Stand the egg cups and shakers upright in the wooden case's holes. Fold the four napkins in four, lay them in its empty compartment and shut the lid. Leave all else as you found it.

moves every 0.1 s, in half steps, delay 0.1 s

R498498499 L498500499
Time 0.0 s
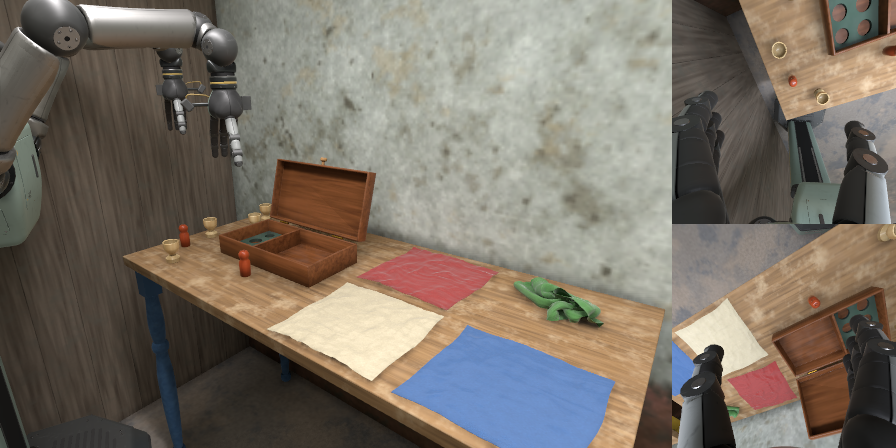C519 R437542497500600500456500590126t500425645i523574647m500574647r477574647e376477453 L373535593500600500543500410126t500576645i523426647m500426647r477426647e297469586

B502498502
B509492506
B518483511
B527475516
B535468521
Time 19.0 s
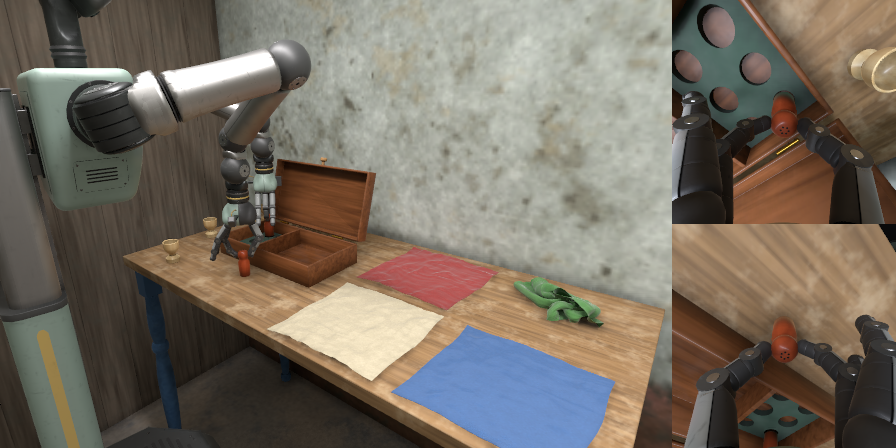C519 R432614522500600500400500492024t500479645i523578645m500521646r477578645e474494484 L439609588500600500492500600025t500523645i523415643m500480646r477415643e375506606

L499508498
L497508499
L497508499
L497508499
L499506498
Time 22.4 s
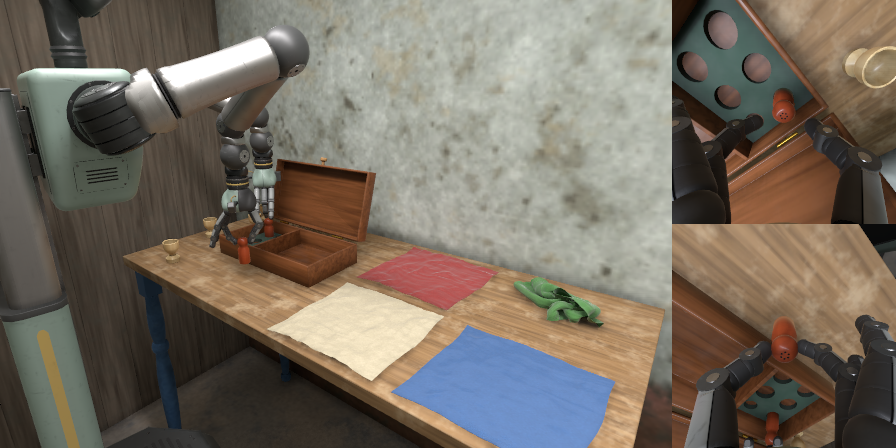C519 R433603523500600500400500492024t500479645i523578645m500521646r477578645e473486480 L438604589500600501495499600045t500532645i523400632m500469647r477400632e373502606

R514444543e484464498 L460492533500530500500t500511500m500490500
R522468567e482486521 L457498537498532501500
R531488585e478502540 L457500537498534501500t500504500
R533500593e476512551 L457500537500534500500
R534502594e472514553 L459500536500534500500
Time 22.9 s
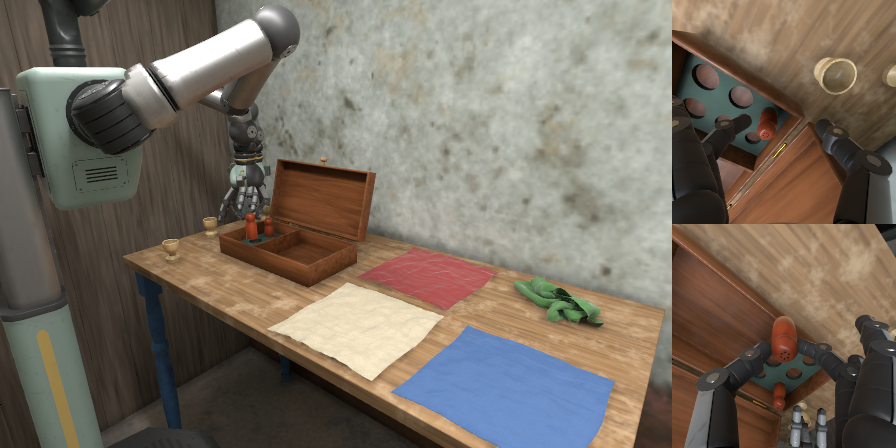C519 R438591537500600500400500492024t500479645i523578645m500521646r477578645e469479483 L429601598500600500522500598068t500544645i523400631m500458647r477400631e363498611

R533500593 L467502533500530500500
R533500593 L476504530500526500500
R533500593 L488508526500522500500
R533500593 L496512527500520500500
R529506579 L500516526500520500500
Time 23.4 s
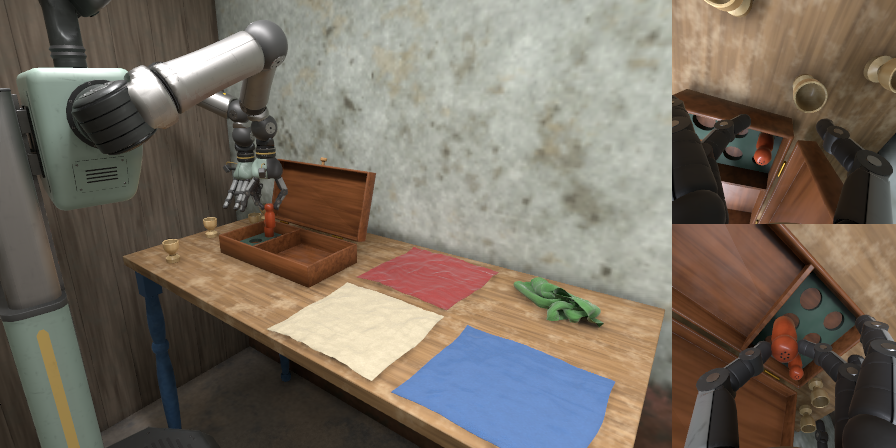C519 R447591563500600499400500492024t500479645i523578645m500521646r477578645e460484498 L421602607500600500547500588069t500544645i523400631m500457647r477400631e355497614

R524516563 L503516524502520499500
R515534538 L504516521503520501500e506514501
R504550514 L503514519501518502500e507526503
R501556502e506550510 L503510515500512500500e502518503
R501550497 L501504509500506500500e503508501
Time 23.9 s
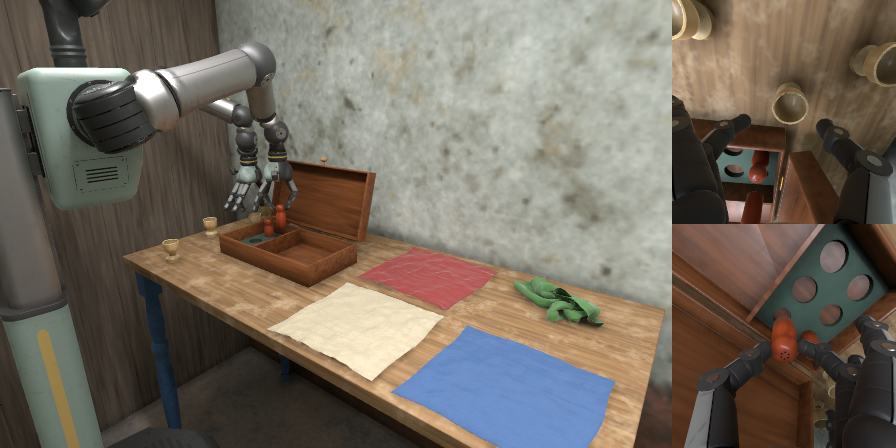C519 R453599578500600499400500492024t500479645i523578645m500521646r477578645e452494509 L422607614500600500563500578069t500544645i523400631m500457647r477400631e356501614

R500540496 L499502503500504500500e506502498
R501524497 Le506502498
hold
hold
R498498497
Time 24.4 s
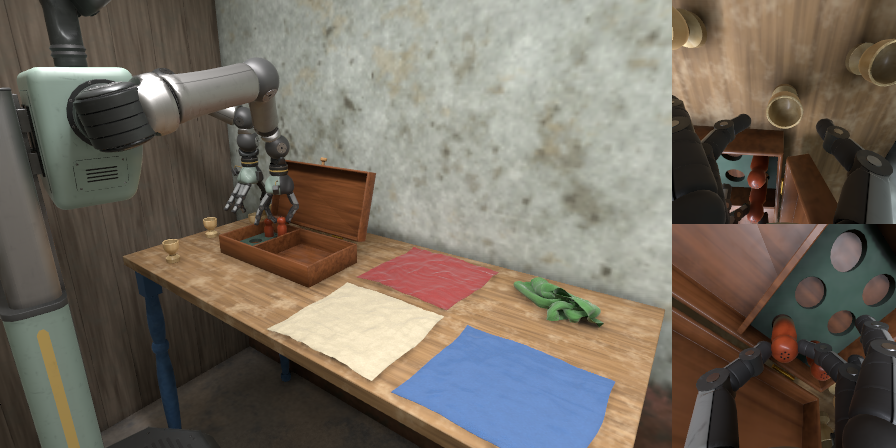C519 R453608578500600500400500492024t500479645i523578645m500521646r477578645e453501511 L422608616500600500566500575069t500544645i523400631m500457647r477400631e356501615

hold
Lt500498500i500497498m500502500r500498498
R501500497 L501504497t500495500m500505500
R503502498e504516500 L501510497
R503506498e506520498 L501516497t500498500m500503500
R502508499e504518500 L502520499t500494499i500502502m500508499r500499499
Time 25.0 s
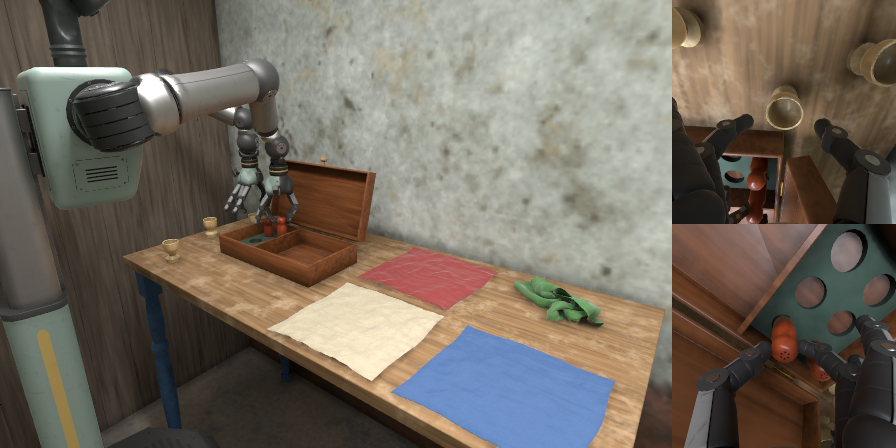C519 R453608578500600500400500492024t500479645i523578645m500521646r477578645e454502510 L422609616500600500565500576063t500541645i523398630m500461647r477400632e356502615

R501508497e501512502 L500522500502500499500t500499500i500499500m500501500r500497497
R501510497 L499522498t500495500i500501501m500506500r500498498
R500510496 L499518498t500501500i500499499m500498500r500496496
R499508498 L501514497t500501500m500498500r500497498
R499508498
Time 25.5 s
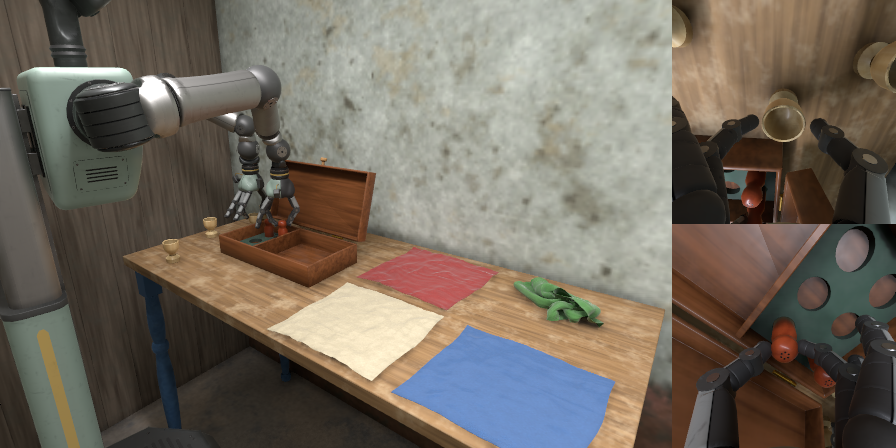C519 R453611578500600500400500492024t500479645i523578645m500521646r477578645e454505511 L423615616500600500565500576054t500537645i523399631m500466646r477402633e358505615

R499506498 Lr500496496
hold
R498500497t500512495i500499500m500484495r500499500 Lr500498498
hold
R501500497
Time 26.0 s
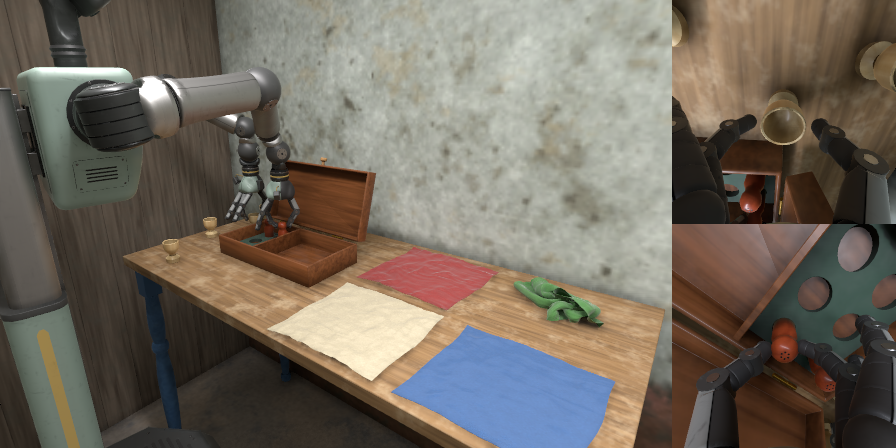C519 R453612578500600500400500492024t500479645i523578645m500521646r477578645e454506511 L423616616500600500565500576058t500539645i523399631m500463646r477398629e358506615

Rt500508497m500487496 Lt500498500m500502500
Rt500503499m500495499 Lt500495500m500505500
Rt500499500m500500499
Rm500501500 Lt500495500m500505500
Rt500499500 Lt500495500m500505500
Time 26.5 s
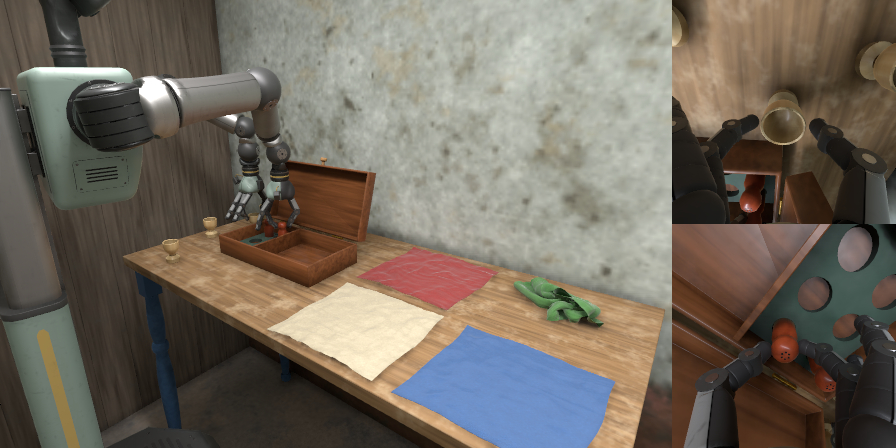C519 R453612578500600500400500492026t500478645i523577645m500522647r477577645e454506511 L423616616500600500565500576051t500536645i523399631m500467646r477397629e358506615

Rt500499500m500501500 Lt500495500m500505500
Rt500497500m500503500 Lt500495500m500505500
Rt500492500i500509496m500507500r500509496 Lt500499500m500501500
Ri500516491m500506500r500516491 Lt500496499i500500499m500507498r500502502
Rm500503500 Lt500492498i500503502m500514496r500506505
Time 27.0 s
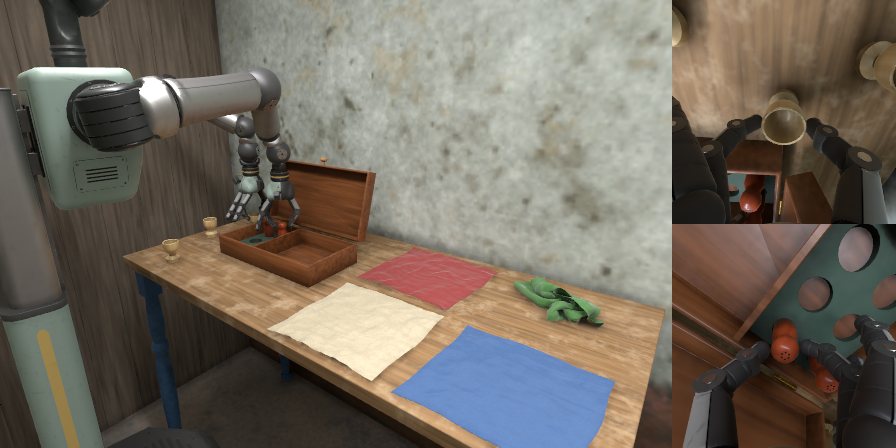C519 R453612578500600500400500492031t500476645i523577645m500525647r477577645e454506511 L423616616500600500565500576043t500531645i523399631m500470647r477397629e358506615

Ri500513492r500513492 Lt500489497i500506505m500517495
Ri500509494r500509494 Li500506505m500516496r500506505
Ri500508494r500508494 Lt500489497i500505503m500516496r500506505
Ri500506495r500506495 Li500504502r500506505
Li500503502r500507505
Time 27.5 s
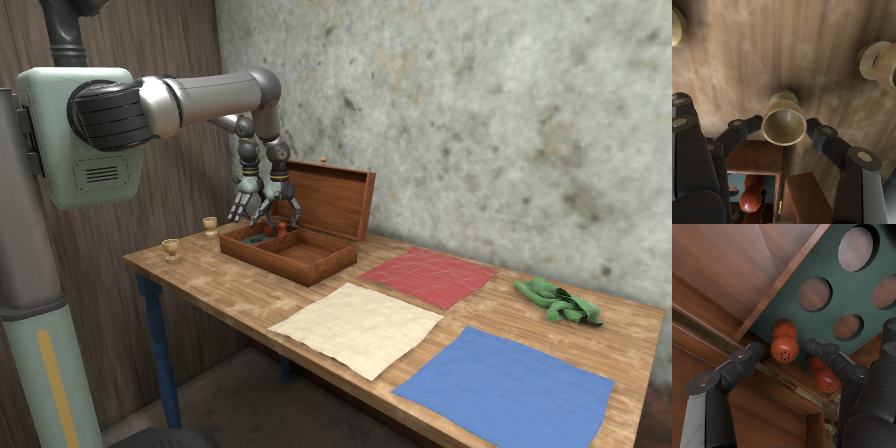C519 R453612578500600500400500492042t500469645i523598633m500529647r477598633e454506511 L423616616500600500565500576041t500530644i523408638m500472646r477404635e358506615

Li500507504r500507504
hold
Lt500490498i500505503m500517496r500505503
R498490497 Li500504502r500507504
R498480497
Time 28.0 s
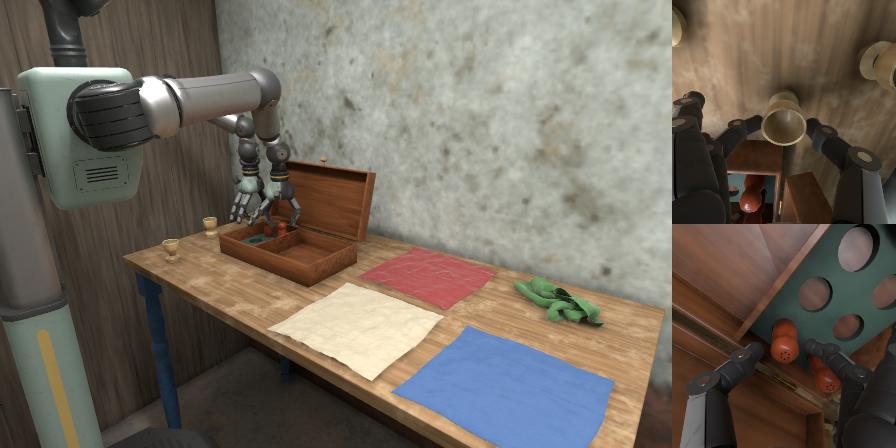C519 R453612578500600500400500492042t500469645i523602629m500529647r477602629e454506511 L423616616500600500565500576041t500530644i523416643m500472646r477413641e358506615

R497464495
R495452492t500498500m500502500 Li500502501
R480450477t500495500m500506500
R462458460t500491500m500509500
R447474439t500489500m500511500 L498490497500498500500
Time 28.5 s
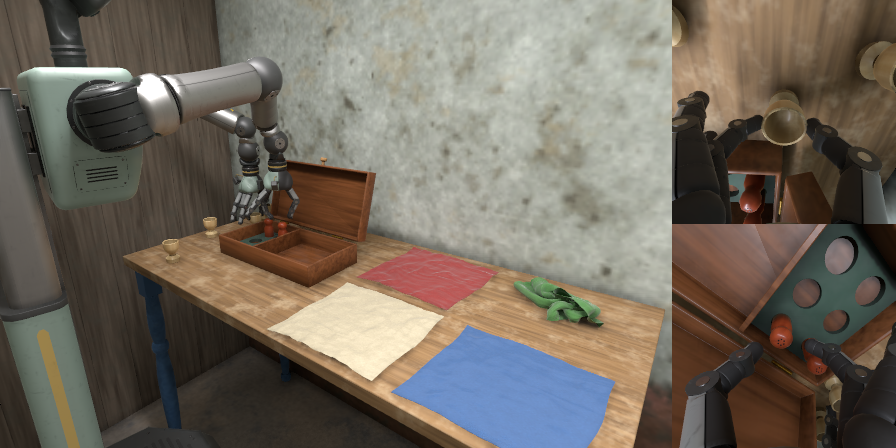C519 R452604577500600500400500492043t500469645i523602629m500530647r477602629e456499508 L423616616500600500565500576041t500530645i523419644m500472646r477419644e358506615

R437488429t500490500m500509500e530474462 L498478497
R434492423m500506500 L498462494500496500500
R432492425 L496450493500494500500
R431492426 L496440493500492500500
R427494431 L496438493501492502500
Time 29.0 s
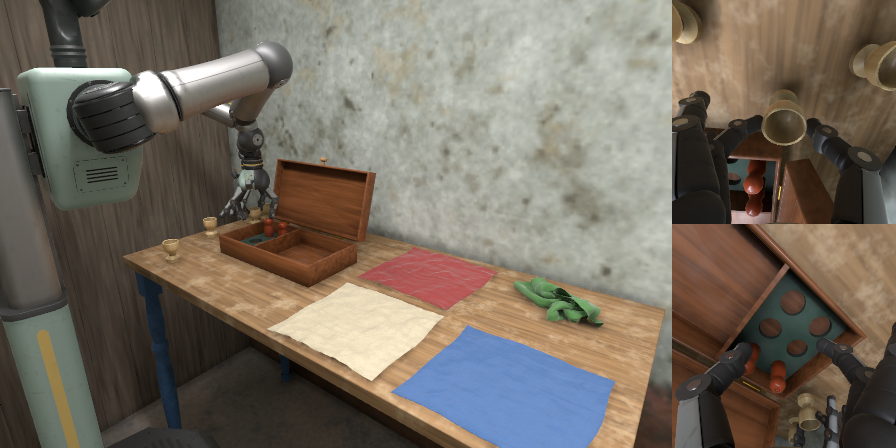C519 R435599558500600500400500492068t500457645i523602629m500542647r477602629e463493499 L422609615501600500563499578041t500530645i523420644m500472646r477419644e356503615

R420498449 L497442488501490502500
R407502470e473498529 L497450481500488500500
R399504487e458502546 L496468467500480500500
R399502498 L496486457500474500500
R398504501 L497496447500472500500
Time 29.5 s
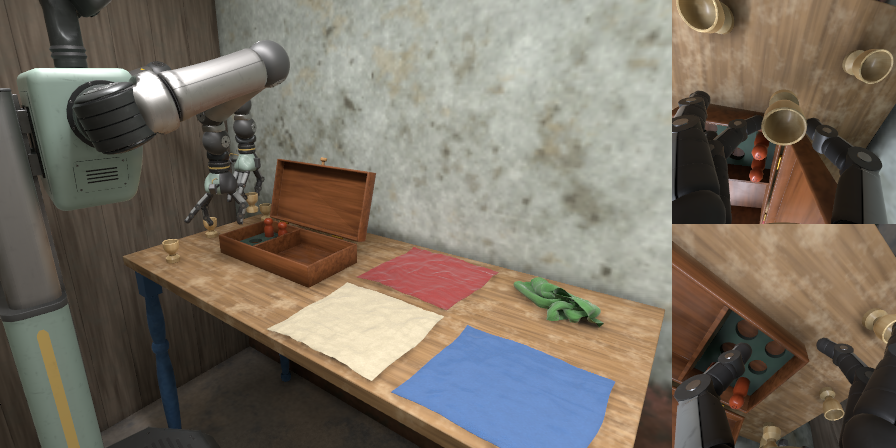C519 R412599547500600500400500492069t500456645i523602629m500542647r477602629e460493503 L421595611500600501554499584041t500530645i523420644m500472646r477419644e353496615

R403504501 L498498444500472500500
R402504499 L499498446500472500500e509498496
R400504500 L498498444500470500500
R408508502 L498498444500470500500
R422514500 L498498444500470500500
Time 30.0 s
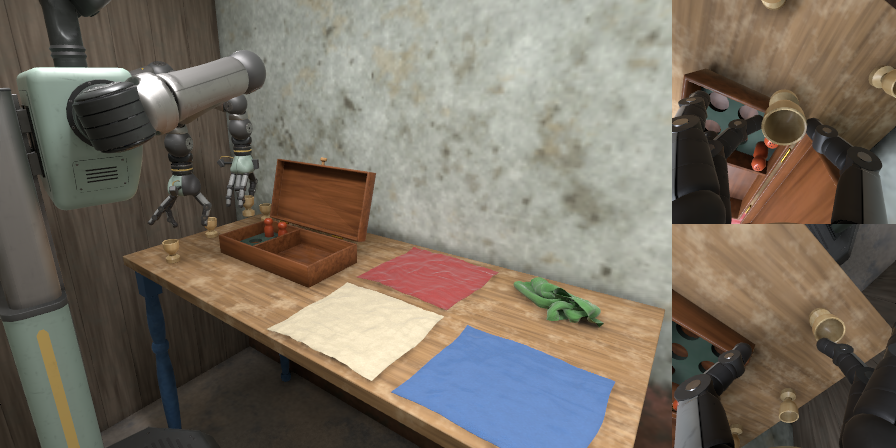C519 R385600548500600500400500492069t500456645i523602629m500542647r477602629e443497516 L421595597500600501529499596041t500530645i523420644m500472646r477419644e354496614

R444524502 L509498444500470500500e526484485
R464534504e474544519 L522498441500472500500e541480478
R479530501e493560512 L536500441500472500500e551496476
R488520500e503558505 L544508443500472500500e554510477
R494510499e504534502 L533526462500482500500e543518482
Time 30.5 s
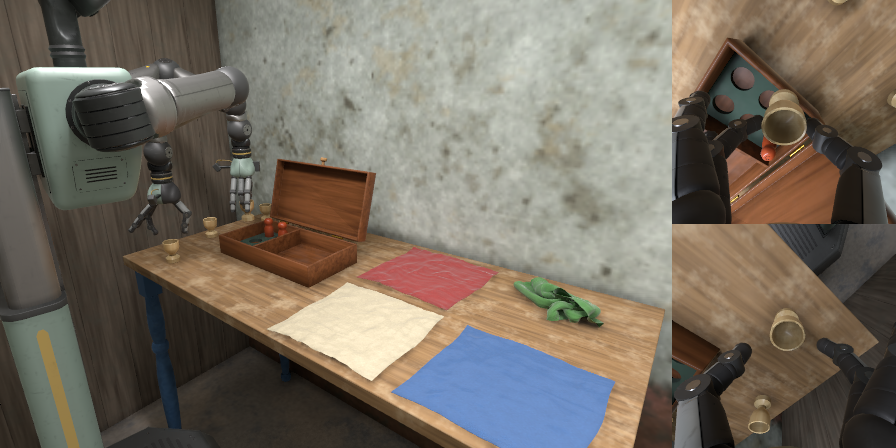C519 R371607550500600500400500492069t500456645i523602629m500542647r477602629e433507523 L425595582500600501502499600041t500530645i523420644m500472646r477419644e363495610

Re504512500 L518542479499492498500
L503552491
L499552498
L500540500500500500500
L501526497
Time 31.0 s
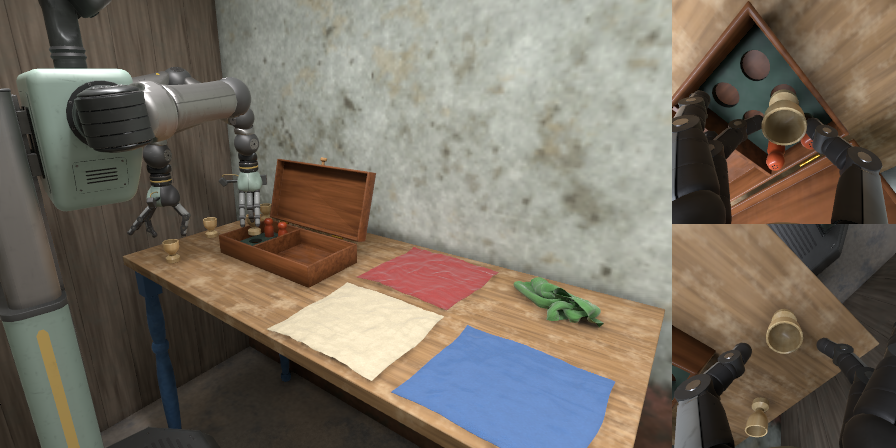C519 R371608550500600500400500492069t500456645i523602629m500542647r477602629e433511523 L429606577500600500493500600041t500530645i523420644m500472646r477419644e371502608

L500510496
hold
hold
R499504498t500504500m500497500 L499502498
R499510498t500505500m500495500e503516501 L500504496
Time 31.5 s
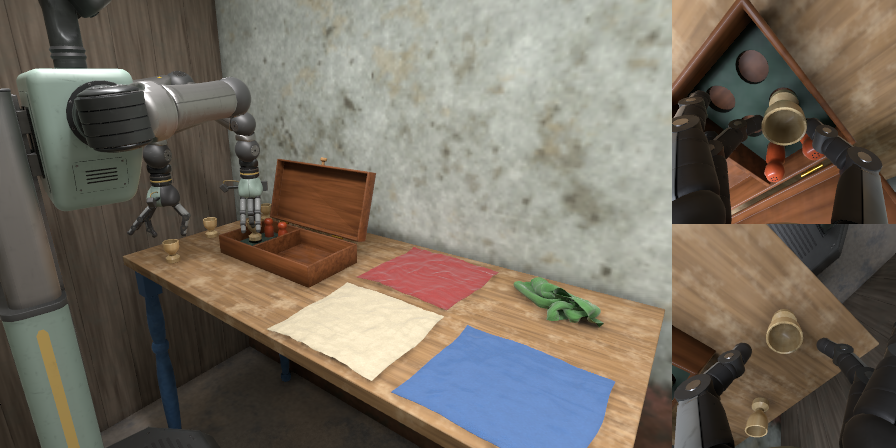C519 R371608550500600500400500492069t500456645i523602629m500542647r477602629e433511523 L429610577500600500493500600041t500530645i523420644m500472646r477419644e371504608

R499518498e503528501 L500508496
R499522498m500496500e503534501 L501510497
R499524498t500507500i500496503m500490499r500496503e500532500 L499512498
R499522498t500501500i500501500m500498500r500501500e500530500 L499510498
R499518498m500501500e500524500 L499508498
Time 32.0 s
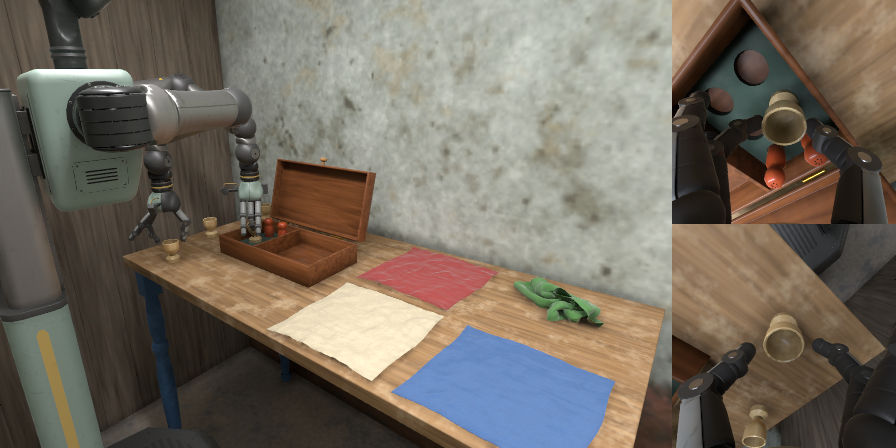C519 R371613550500600500400500492057t500461645i523601630m500536647r477601630e433518524 L429612577500600500493500600041t500530645i523420644m500472646r477419644e372506608

R499514498500502500500 L498510497
hold
R501502497
hold
hold
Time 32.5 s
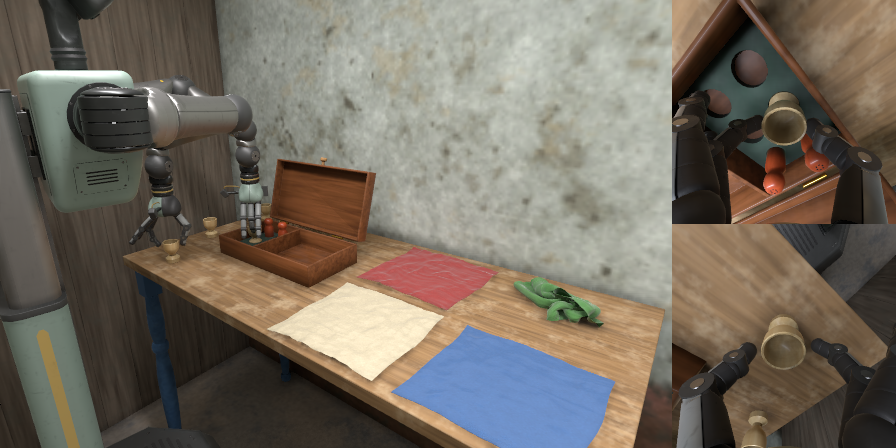C519 R370616550500600500400500493057t500462645i523602629m500536647r477602629e433521524 L429614577500600500493500600041t500530645i523420644m500472646r477419644e372507608

R499498498t500502500m500498500 L499500498t500492498i500501500m500512497r500501500
Rt500505500m500495500 Lt500497499m500504499
Lt500501500i500499500m500499500r500499500
Rt500505500m500495500 Li500499500r500499500
Rt500505500m500495500 Lt500501500
Rt500505500m500495500 Lt500501500m500499500
Rt500505500m500495500 Lt500503500m500497500
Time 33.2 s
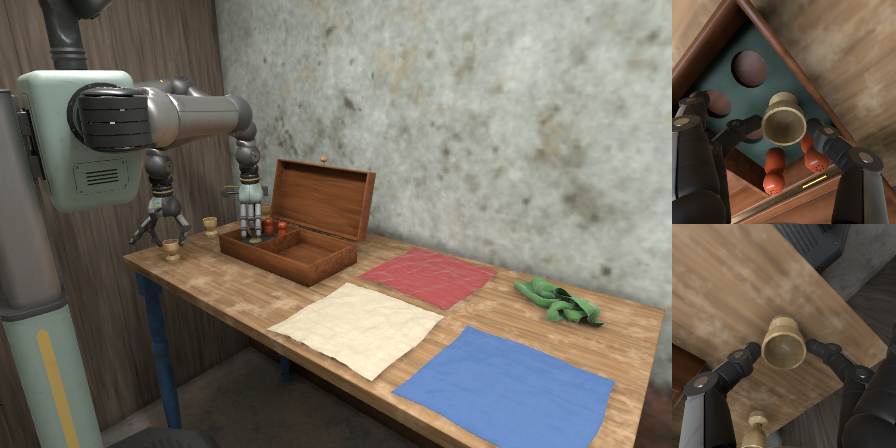C519 R371616550500600500400500493046t500467645i523602629m500531647r477602629e433521524 L429614577500600500493500600044t500532645i523419644m500470646r477419644e372507608

Rt500501500m500497500 Lt500506500i500493496m500494500r500493496
Rt500505499i500497503m500491498r500497503 Lt500505500i500488493r500488493
Rt500509498i500494505m500484496r500494505 Lt500503500i500484489r500484489
Rt500511497m500483495 Li500486490r500486490
Rt500512497i500494505m500483495r500494505 Li500490492
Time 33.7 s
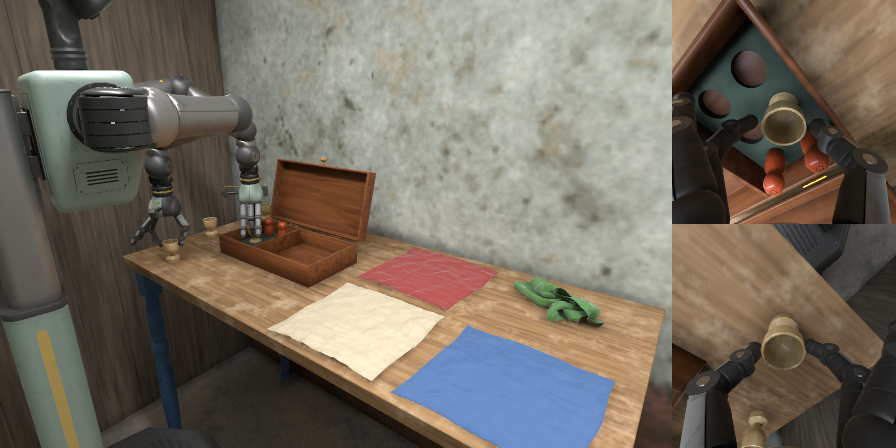C519 R371616550500600500400500493041t500469645i523599632m500528647r477599632e433521524 L429614577500600500493500600054t500537645i523407637m500465646r477406637e372507608

Ri500494505r500494505 Li500493495r500494495
Ri500493505r500493505 Lr500497497
Ri500493505r500493505
R501498497i500494504r500494504 L501498497i500499499r500497497
R501492497i500494504r500494504 L501492497
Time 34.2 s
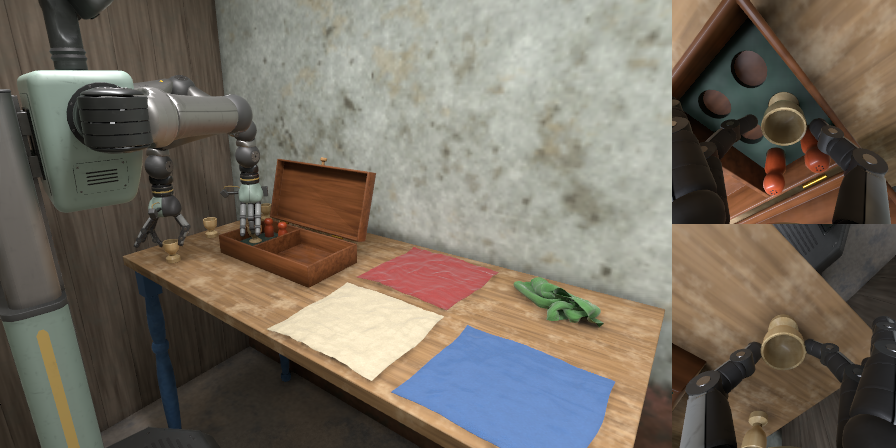C519 R371616550500600500400500493041t500469645i523590639m500527646r477590639e433521524 L429614577500600500493500600055t500537645i523399631m500464646r477401632e372507608

R503480498e503476501 L499482498
R506464498e506454498 L499466498
R509450499e507438496 L497452499t500502500m500498500
R512442500e505424492 L494446506500504500500t500506500m500495500
R514440500e507424488 L490448518500508500500t500508500m500493500
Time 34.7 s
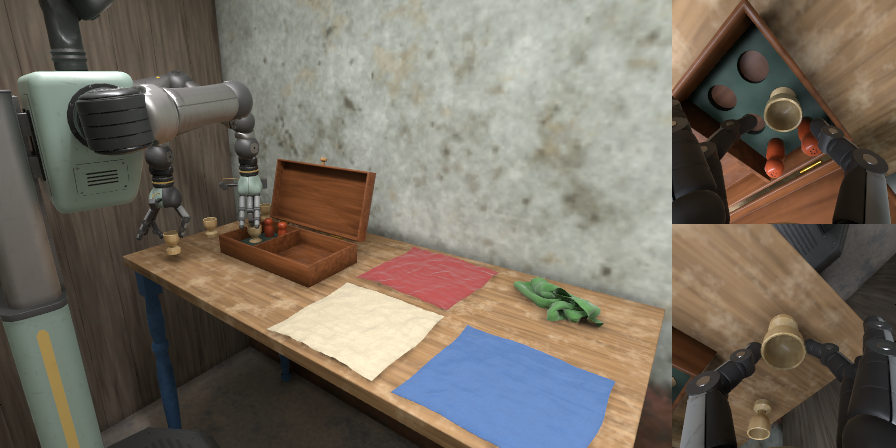C519 R372609550500600500400500493041t500469645i523585643m500527647r477585643e434513523 L429608577500600500493500600055t500537645i523399630m500464646r477400632e370504608

R516444499e506428484 L481470536500518500500
R523448502e511436481 L475484554501528502500
R546466509 L469494563501532502500
R569484515 L468496568500534500500
R583496518 L469500567500534500500
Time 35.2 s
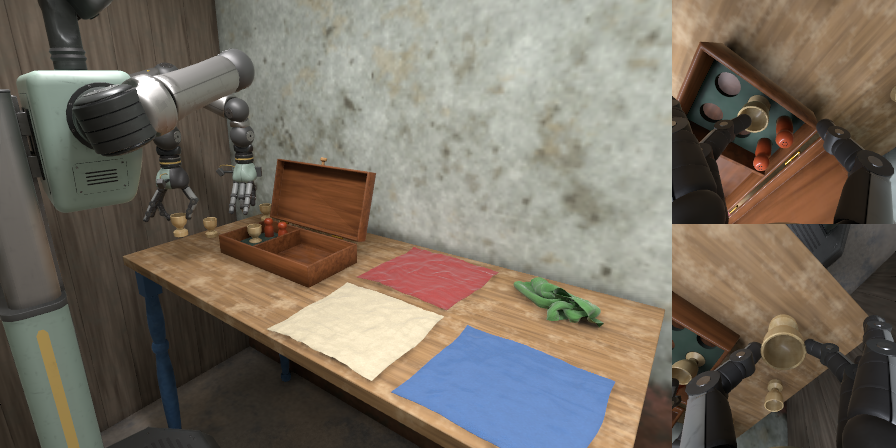C519 R381595552500600500400500493041t500469645i523585643m500527646r477585643e438495518 L423600591500600500515500599069t500544645i523399630m500458646r477400632e361498612

R590498518 L468498568500534500500
R590498518 L466496569500534500500
R587498518 L469496567501534502500e467488507
R587498518502500499500 L483496573503530501500
R590500518e533488469 L499498577502526499500
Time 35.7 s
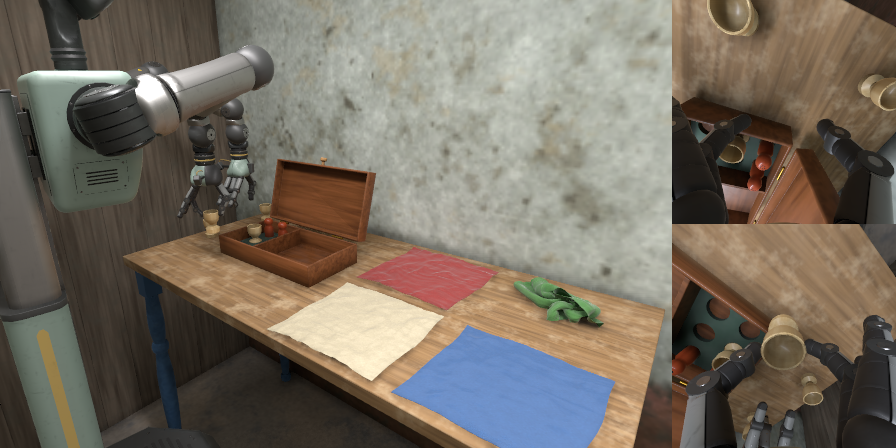C519 R404595557500600499400500493041t500469645i523585643m500527647r477585643e451494510 L415600610500600500546500589069t500545645i523399630m500458646r477400632e349496616

R590500518 L519498581500520500500e516514499
R590498518 L531500585501516502500e533520496
R588498519 L537500583500514500500
R590500518 L540500584502514499500
R584502515 L536502574503512501500
